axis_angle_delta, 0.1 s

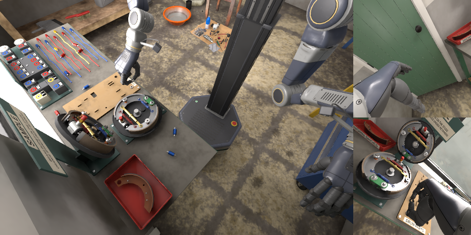R 420 -289 85, 0 0 -100, 99 -11 0, 2, tips 18 34 106, 19 58 108, 6 45 63, -10 42 56, -22 42 51. L 442 404 163, 29 0 -96, -96 0 -29, 96, tips 15 12 123, 21 -106 124, 4 -106 125, -13 -107 122, -28 -104 102. Base. Camera 700 138 640, -40 -27 -88, -59 81 2

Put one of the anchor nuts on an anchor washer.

right position: 1.0 4.4 0.1; rotation: 0.03 0.09 -0.99 0.9; gripper: 0.0; thumb: 0.0 0.4 -0.2; index: 0.1 -0.6 -0.3; middle: 0.0 0.0 0.0; ring: 0.0 -0.1 0.0; little: 0.1 -0.1 0.0
left position: 0.0 0.0 0.1
base: 0.0 0.0 0.0
